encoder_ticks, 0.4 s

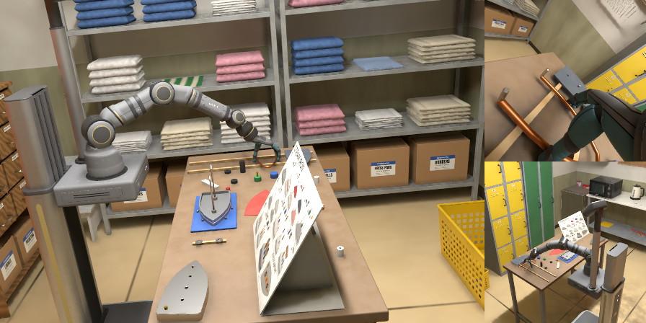R joints -27 62 -10 63 -20 20 43, 654 208 15, 3 0 -100, 100 0 3, 81, tips 13 -11 102, 18 89 104, 3 86 105. Torso joints 577. Base. Camera 584 -1634 728, -2 93 -36, 100 -2 -9
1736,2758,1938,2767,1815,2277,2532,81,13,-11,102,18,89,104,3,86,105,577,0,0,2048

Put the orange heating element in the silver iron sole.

1739,2743,1942,2773,1815,2285,2526,70,13,0,106,18,84,105,3,80,106,577,0,0,2048
